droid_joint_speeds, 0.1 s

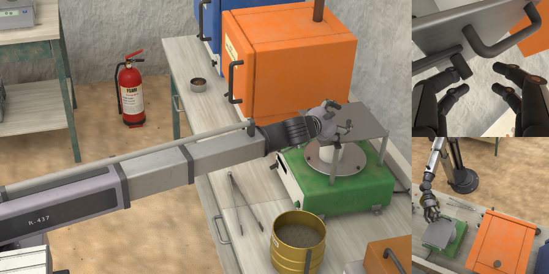R joints 79 145 181 49 -30 -111, 339 -983 324, 54 -78 -33, 79 34 51, 35, tips 19 -25 147, 18 26 146, -18 26 147, -18 -26 147. Torso joints 935. Camera -901 -314 1288, 78 -17 -60, -22 -98 -1

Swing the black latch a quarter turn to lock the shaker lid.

[0.00, 0.000, 0.000, 0.00, 0.00, 0.00, 0.84, 0.000, 0.000, 0.000, 0.000, 0.000, 0.000, 0.000, 0.000, 0.000, 0.000, 0.000, 0.000, 0.000]
